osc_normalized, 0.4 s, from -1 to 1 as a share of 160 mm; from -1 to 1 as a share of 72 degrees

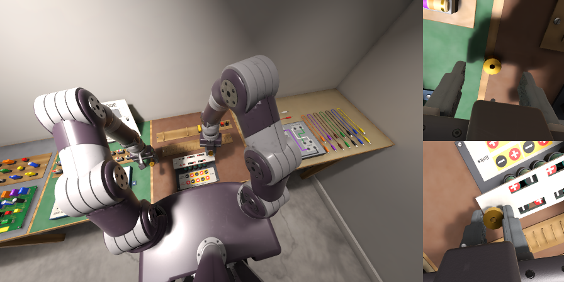R 323 -81 118, -15 3 -99, 26 97 -1, 24. L 376 242 47, -1 0 -100, 2 -100 0, 68. Base. Camera 9 -14 749, 51 -11 -85, -22 -98 0

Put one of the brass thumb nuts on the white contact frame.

[0.006, -0.005, -0.019, 0.000, 0.000, 0.000, 0.67, -0.002, 0.000, -0.019, 0.000, 0.001, -0.026, 0.08, 0.000, 0.000, 0.000]
